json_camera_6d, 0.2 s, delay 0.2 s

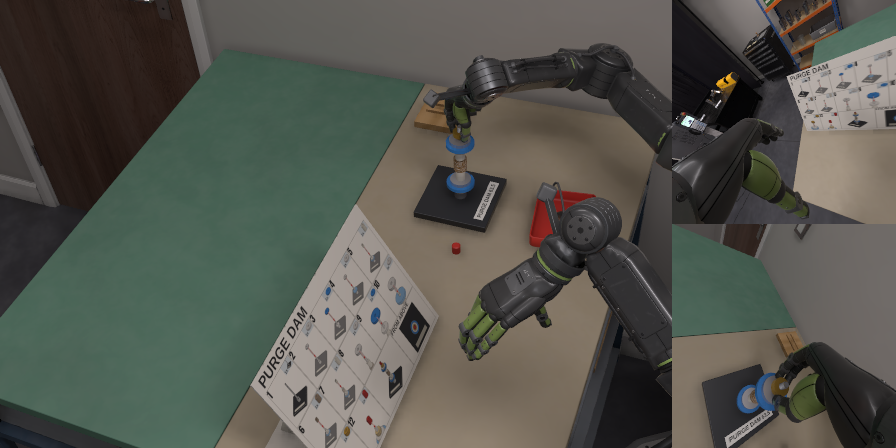R 252 -190 1946, 10 71 70, -27 -66 71, 18, tips 13 28 124, 23 62 125, 6 61 125, -10 42 56, -22 41 51. L 244 152 1369, 11 70 70, 97 -22 8, 96, tips 15 12 123, 21 -106 124, 4 -106 125, -13 -107 122, -28 -104 102. Base. Camera 1459, -10 -70 -70
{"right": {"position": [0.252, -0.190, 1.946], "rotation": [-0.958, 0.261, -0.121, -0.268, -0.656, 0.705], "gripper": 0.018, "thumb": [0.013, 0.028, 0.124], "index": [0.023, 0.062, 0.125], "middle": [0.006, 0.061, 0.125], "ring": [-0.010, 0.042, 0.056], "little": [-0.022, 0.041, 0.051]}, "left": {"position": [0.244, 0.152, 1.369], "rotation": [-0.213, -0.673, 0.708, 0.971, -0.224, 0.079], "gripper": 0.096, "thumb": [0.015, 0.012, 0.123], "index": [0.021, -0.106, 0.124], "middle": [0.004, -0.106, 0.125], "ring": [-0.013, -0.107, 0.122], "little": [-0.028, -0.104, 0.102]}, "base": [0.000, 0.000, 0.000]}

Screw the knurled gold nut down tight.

{"right": {"position": [0.250, -0.189, 1.945], "rotation": [-0.956, 0.266, -0.120, -0.272, -0.658, 0.702], "gripper": 0.017, "thumb": [0.013, 0.027, 0.124], "index": [0.023, 0.064, 0.125], "middle": [0.006, 0.062, 0.126], "ring": [-0.010, 0.043, 0.056], "little": [-0.021, 0.042, 0.051]}, "left": {"position": [0.244, 0.152, 1.369], "rotation": [-0.213, -0.673, 0.708, 0.971, -0.224, 0.079], "gripper": 0.096, "thumb": [0.015, 0.012, 0.123], "index": [0.021, -0.106, 0.124], "middle": [0.004, -0.106, 0.125], "ring": [-0.013, -0.107, 0.122], "little": [-0.028, -0.104, 0.102]}, "base": [0.000, 0.000, 0.001]}
